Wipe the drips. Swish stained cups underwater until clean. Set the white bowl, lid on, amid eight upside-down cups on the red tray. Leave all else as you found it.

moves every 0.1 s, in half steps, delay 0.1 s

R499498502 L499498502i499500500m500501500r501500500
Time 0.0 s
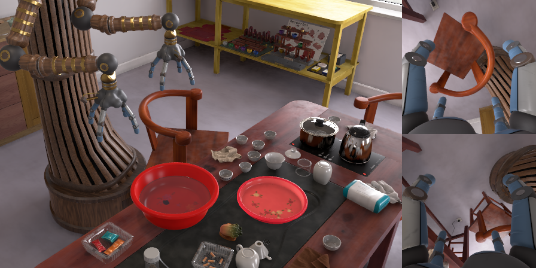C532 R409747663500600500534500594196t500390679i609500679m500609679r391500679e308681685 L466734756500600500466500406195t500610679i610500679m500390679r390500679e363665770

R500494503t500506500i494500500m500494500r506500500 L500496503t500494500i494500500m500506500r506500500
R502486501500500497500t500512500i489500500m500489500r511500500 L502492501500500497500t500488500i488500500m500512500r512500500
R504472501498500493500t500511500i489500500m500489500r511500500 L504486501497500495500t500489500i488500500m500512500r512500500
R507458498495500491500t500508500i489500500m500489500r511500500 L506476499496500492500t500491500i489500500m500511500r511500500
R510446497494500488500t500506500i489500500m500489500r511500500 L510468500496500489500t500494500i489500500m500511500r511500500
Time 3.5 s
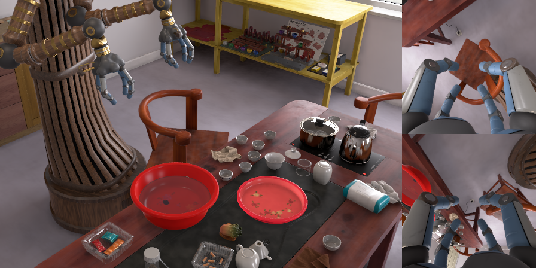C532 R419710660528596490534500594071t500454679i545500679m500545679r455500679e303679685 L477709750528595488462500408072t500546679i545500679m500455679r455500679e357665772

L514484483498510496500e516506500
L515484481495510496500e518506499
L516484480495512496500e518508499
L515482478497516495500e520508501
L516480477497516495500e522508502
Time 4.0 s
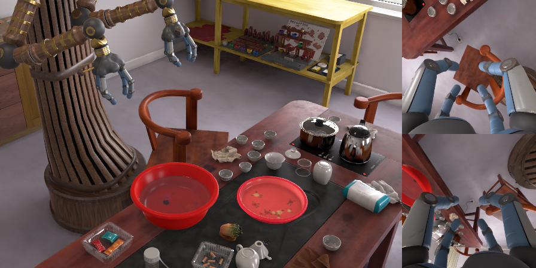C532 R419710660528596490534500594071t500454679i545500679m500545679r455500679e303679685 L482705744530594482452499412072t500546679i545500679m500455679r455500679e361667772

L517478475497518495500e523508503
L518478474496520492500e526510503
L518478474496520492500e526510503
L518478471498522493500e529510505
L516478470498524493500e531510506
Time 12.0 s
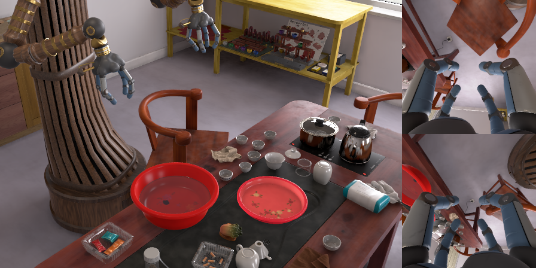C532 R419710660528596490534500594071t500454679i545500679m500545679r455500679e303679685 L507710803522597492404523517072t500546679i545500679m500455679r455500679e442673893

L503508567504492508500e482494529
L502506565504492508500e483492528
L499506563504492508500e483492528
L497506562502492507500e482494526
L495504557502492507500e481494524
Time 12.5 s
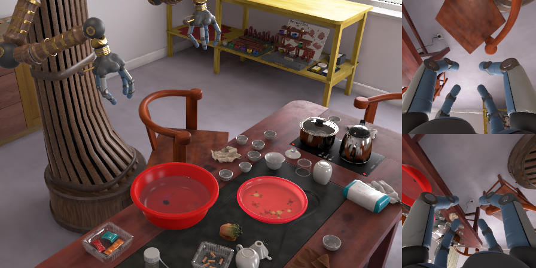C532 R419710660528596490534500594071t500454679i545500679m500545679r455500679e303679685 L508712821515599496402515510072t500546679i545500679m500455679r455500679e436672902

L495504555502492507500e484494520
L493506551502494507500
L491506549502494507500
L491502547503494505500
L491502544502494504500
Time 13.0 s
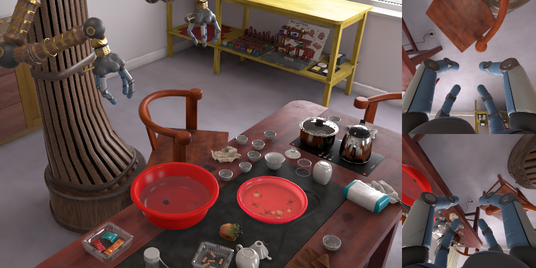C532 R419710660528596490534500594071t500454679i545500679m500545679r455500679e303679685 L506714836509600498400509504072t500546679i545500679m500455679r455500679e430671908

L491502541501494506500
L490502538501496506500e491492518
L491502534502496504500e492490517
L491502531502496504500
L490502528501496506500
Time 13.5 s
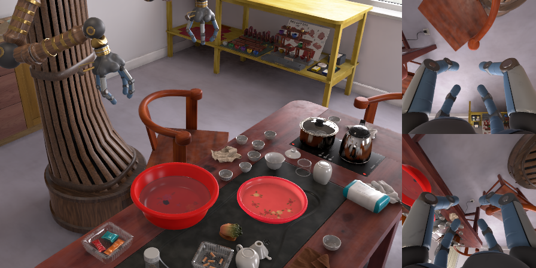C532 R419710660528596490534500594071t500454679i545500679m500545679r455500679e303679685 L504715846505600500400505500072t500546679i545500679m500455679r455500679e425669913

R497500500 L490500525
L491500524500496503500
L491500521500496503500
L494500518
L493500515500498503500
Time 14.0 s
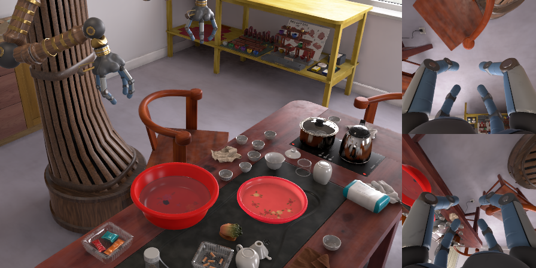C532 R419710660528596490534500594071t500454679i545500679m500545679r455500679e303679685 L502715852501600500400501497072t500546679i545500679m500455679r455500679e422669915

L493500512
L495500509
L497498508
L496498505500498500500
hold
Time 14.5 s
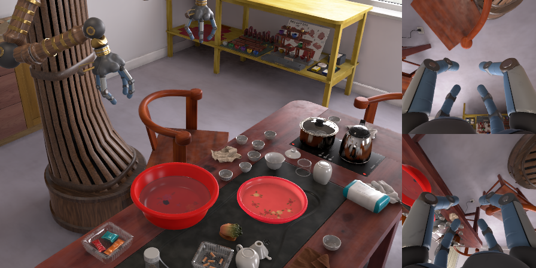C532 R419710660528596490534500594071t500454679i545500679m500545679r455500679e303679685 L501715855500600500400500496072t500546679i545500679m500455679r455500679e420669916

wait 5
L497498498
hold
hold
hold
hold
R497500500
R496502502
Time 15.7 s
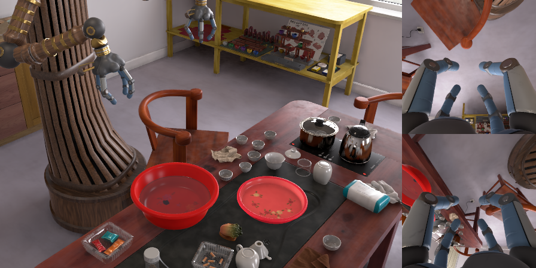C532 R419710660528596490534500594071t500454679i545500679m500545679r455500679e303679685 L501715855500600500400500495072t500546679i545500679m500455679r455500679e420669916

R496504505502502501500
R495504506503504500500
R494506508503504500500
R493508509504502501500
R493510509504504501500e502508514
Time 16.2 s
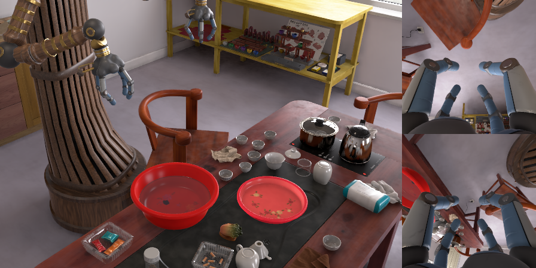C532 R418712662527596491536498593071t500454679i545500679m500545679r455500679e302679687 L501715855500600500400500495072t500546679i545500679m500455679r455500679e420669916

R491510511506506499500e502512520
R492512514507506501500e502510517
R492512517507506501500e502508517
R491514518507506501500e502508520
R491516518509506502500e504510521
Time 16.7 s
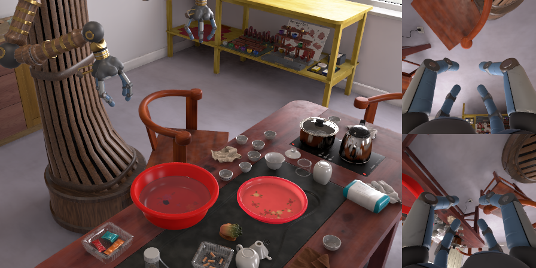C532 R416715665527596496541493591071t500454679i545500679m500545679r455500679e302681691 L501715855500600500400500495072t500546679i545500679m500455679r455500679e420669916

R492516519509508502500e505510522
R491516521509508502500e504510524
R491516524510510500500e504512527
R493516525512510502500e506514528
R495516526512510502500e509512527
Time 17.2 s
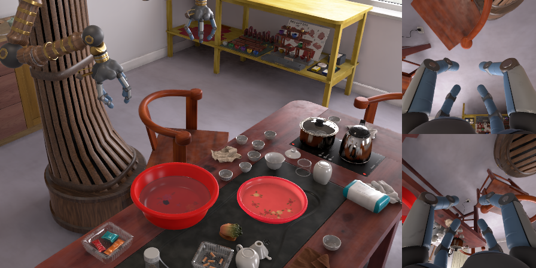C532 R415720672525597502548485586071t500454679i545500679m500545679r455500679e302684698 L501716855500600500400500495072t500546679i545500679m500455679r455500679e420669916

R496516528512510502500e509512530
R498516529512510502500e511514531
R499514530512510502500e512514533
R499514530513512500500e512514533
R502512530514512501500e514514534
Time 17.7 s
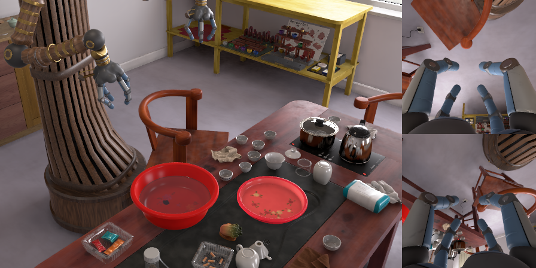C532 R414724680525596510557477579071t500454679i545500679m500545679r455500679e303687707 L501715855500600500400500495072t500546679i545500679m500455679r455500679e420669916

R504510531514512501500e517514534
R508510532513512500500e518514535
R510510533513512500500e521516535 L497500500
R512506533516512500500e524514534
R514504531516512500500e527514534
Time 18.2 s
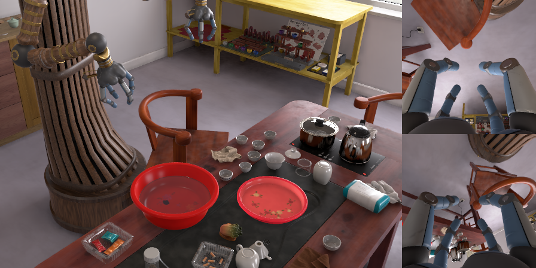C532 R417727689527594519566468568072t500454679i545500679m500545679r455500679e307691716 L501716855500600500400500495072t500546679i545500679m500455679r455500679e420669916

R516502528513512500500e528514532
R519500528514512498500e529514531
R522498527514512498500e530512529
R524496524514514498500e533512529
R527494521514514498500e536510526
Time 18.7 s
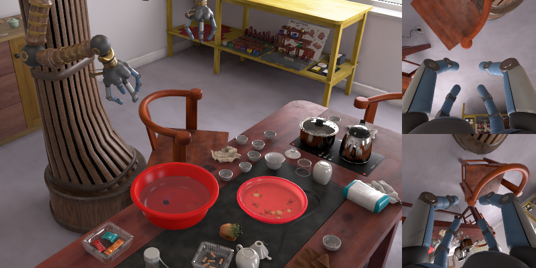C532 R423727697530591528573459555072t500454679i545500679m500545679r455500679e314694725 L501716855500600500400500495072t500546679i545500679m500455679r455500679e420669916

R528492520514512498500e538510523
R528490517513512500500e539510521
R530486514511512499500e541510519
R533484510512512497500e540508517
R534482509512512497500e543508514
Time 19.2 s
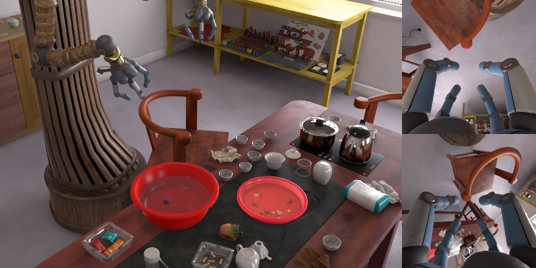C532 R432724702535587535578452540072t500454679i545500679m500545679r455500679e323697732 L501716855500600500400500495072t500546679i545500679m500455679r455500679e420669916

R532482505511512499500e543508511
R533480500511512499500e543506506
R534476496510512497500e543504504
R533476493510512497500e543504501
R531474489510512497500e544504496
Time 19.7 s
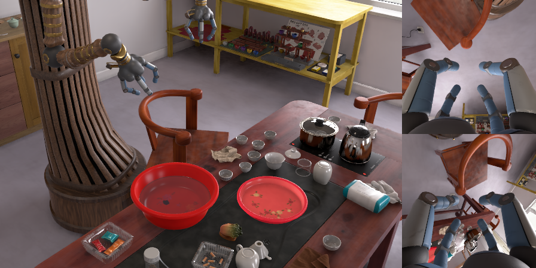C532 R442719703541582539581447525072t500454679i545500679m500545679r455500679e334698734 L501716855500600500400500495072t500546679i545500679m500455679r455500679e420669916

R531474486508510499500e542504492
R529472482507510498500e541502489
R529472480506512499500e538500487
R527472476506512499500e536500483
R524472473506510499500e537500479
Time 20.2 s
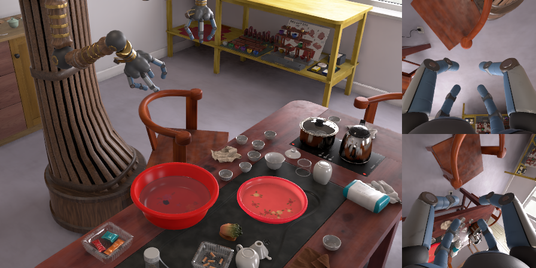C532 R451711699546579540583446513072t500454679i545500679m500545679r455500679e345699732 L501716855500600500400500495072t500546679i545500679m500455679r455500679e420669916

R519472469506510499500e536498477
R518472468504510501500
R516472464503512502500
R513474464503510502500
R510474462502510501500
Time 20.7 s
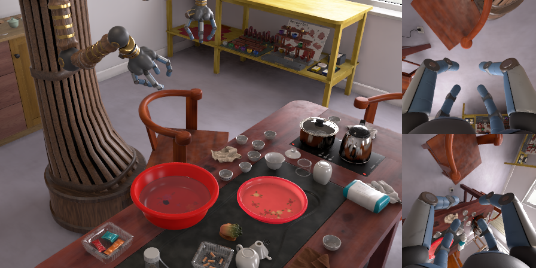C532 R457704690549578539584447502072t500454679i545500679m500545679r455500679e354699726 L501716855500600500400500495072t500546679i545500679m500455679r455500679e420669916

R507476459502510501500e519496464
R502478458502512504500e514494460
R501476450502512504500e514492453
R498476448501512506500e513490452
R498478455501510506500e509492456
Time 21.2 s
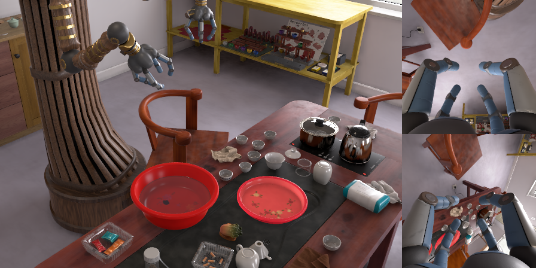C532 R459698679550579535586449493072t500454679i545500679m500545679r455500679e359697717 L501716855500600500400500495072t500546679i545500679m500455679r455500679e420669916

R497478459499508504500e506490457
R498478460496508505500e503490454
R500476462496508505500e503488451
R502476466495504503500e501486447
R506476469492502504500e498482442
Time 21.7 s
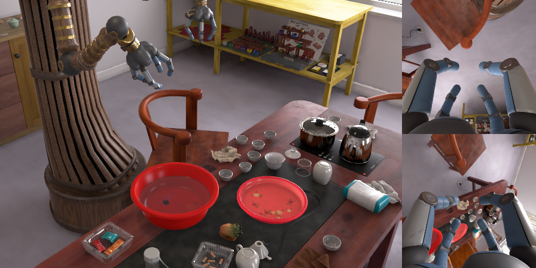C532 R459692668548582530588453487072t500454679i545500679m500545679r455500679e361695704 L501716855500600500400500495072t500546679i545500679m500455679r455500679e419669916

R510476475491500505500e496480438
R511478480489498504500e494478439
R510482487489496504500e491478444
R506488492489496504500e488478444
R503494492488496506500e487478446
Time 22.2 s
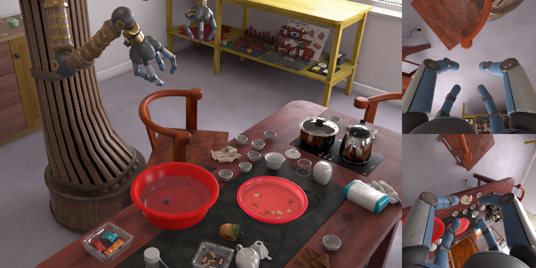C532 R462687662544587522590457493072t500454679i545500679m500545679r455500679e359689689 L501716855500600500400500495072t500546679i545500679m500455679r455500679e419669916

R501498493489496507500e484476449
R497502495489494507500e483474451
R491508493491496508500e479474453
R486512492491496508500e476474456
R483514492493496509500e477474459
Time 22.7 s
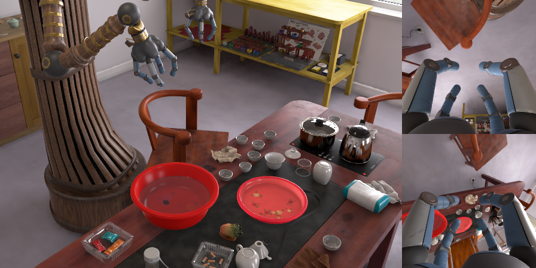C532 R461689660536592514593463500072t500454679i545500679m500545679r455500679e354683675 L501716855500600500400500495072t500546679i545500679m500455679r455500679e419669916

R479518494493498509500e477474461
R477520494494498511500e476476463
R474522495494498511500e475474465
R472524493494498511500e475474467
R471526492494500511500e475476470
